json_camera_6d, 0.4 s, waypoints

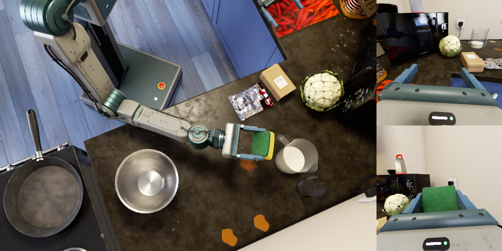R 239 61 1065, 97 10 -22, -17 94 -30, 83. L 389 -431 1268, 59 81 0, -81 59 1, 110. Camera 1243, 0 -24 -97
{"right": {"position": [0.239, 0.061, 1.065], "rotation": [-0.179, -0.328, -0.928, -0.170, 0.939, -0.299], "gripper": 0.083}, "left": {"position": [0.389, -0.431, 1.268], "rotation": [-0.011, 0.003, -1.000, -0.810, 0.587, 0.011], "gripper": 0.110}}

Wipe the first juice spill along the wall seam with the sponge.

{"right": {"position": [0.238, 0.133, 1.026], "rotation": [-0.220, -0.293, -0.930, -0.471, 0.867, -0.162], "gripper": 0.082}, "left": {"position": [0.389, -0.430, 1.268], "rotation": [-0.012, 0.003, -1.000, -0.809, 0.587, 0.012], "gripper": 0.110}}
